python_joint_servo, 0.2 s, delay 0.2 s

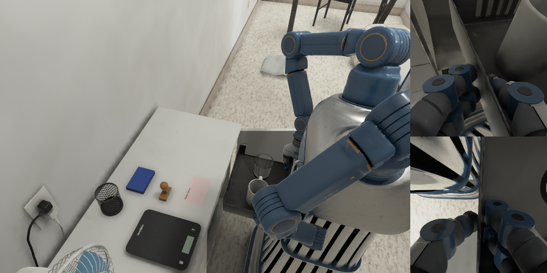R joints 45 92 -5 117 -5 -35 -40, 171 -167 706, 4 25 -97, 100 -1 4, 0, tips 0 -9 115, 16 10 120, -15 10 120. L joints 41 115 -17 96 -47 -85 68, 255 114 695, 77 -39 -52, -32 -92 21, 0, tips 0 14 114, 14 -10 120, -16 -8 119. Torso joints 353. Camera 293 718 1683, 21 -68 -70, -95 -30 0
right.servo_j([0.782, 1.602, -0.089, 2.045, -0.091, -0.603, -0.702])
right.gripper.move(0.000)
right.move_thumb(0.000, -0.009, 0.115)
right.move_index(0.016, 0.010, 0.120)
right.move_middle(-0.015, 0.010, 0.120)
left.servo_j([0.723, 2.009, -0.298, 1.669, -0.816, -1.476, 1.185])
left.gripper.move(0.000)
left.move_thumb(0.000, 0.014, 0.114)
left.move_index(0.014, -0.010, 0.120)
left.move_middle(-0.016, -0.008, 0.119)
torso.move(0.353)

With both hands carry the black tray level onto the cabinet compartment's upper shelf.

right.servo_j([0.783, 1.585, -0.089, 2.063, -0.093, -0.595, -0.701])
right.move_thumb(-0.001, 0.009, 0.100)
right.move_index(0.015, -0.012, 0.104)
right.move_middle(-0.015, -0.005, 0.111)
left.servo_j([0.725, 2.006, -0.305, 1.671, -0.838, -1.500, 1.178])
left.move_thumb(-0.001, -0.003, 0.101)
left.move_index(0.017, 0.010, 0.106)
left.move_middle(-0.013, 0.008, 0.108)
torso.move(0.310)
